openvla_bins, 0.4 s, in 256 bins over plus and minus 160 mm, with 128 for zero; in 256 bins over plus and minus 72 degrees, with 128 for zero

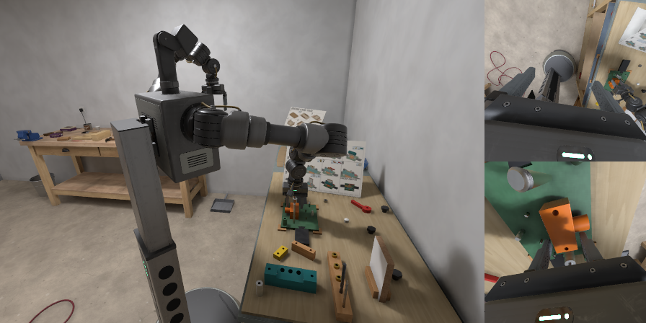R 249 209 1134, 9 86 50, -98 -3 22, 54. L -145 -283 1270, 6 93 37, 93 8 -35, 110. Base. Camera 691, -5 -93 -37

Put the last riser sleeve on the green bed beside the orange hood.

128 119 123 128 128 128 124 128 128 128 128 128 128 255 128 128 128
